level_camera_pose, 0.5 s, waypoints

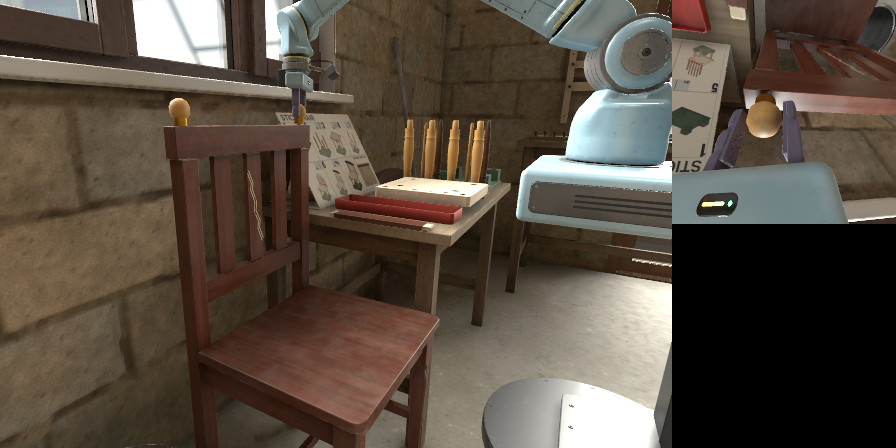R -94 -14 1000, -1 100 -7, -18 -8 -98, 43. Camera 892, 0 25 97, 100 -1 0
R476497500499600493482492402043

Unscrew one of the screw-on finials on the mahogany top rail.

R472496504492600498404492474043
